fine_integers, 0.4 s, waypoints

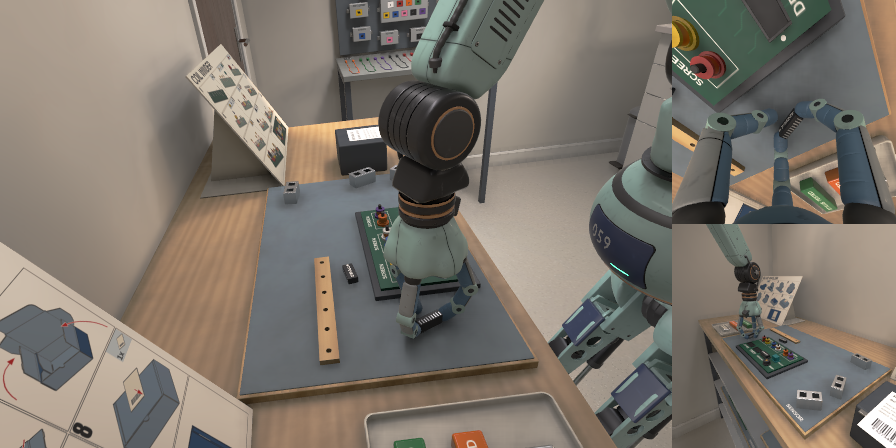R 439 165 29, -1 0 -100, -42 91 1, 29, tips 0 -17 143, 24 9 145, -23 8 145. Base. Camera 545 551 417, -1 -85 -52, -99 7 -9
43892,16469,2899,6790,-30631,-70,2856,0,-1687,14293,2391,896,14508,-2304,814,14517,0,0,0

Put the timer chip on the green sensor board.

43908,16500,3099,6799,-30677,227,1355,0,-1683,14301,1103,648,14085,-1041,584,14052,5,8,0
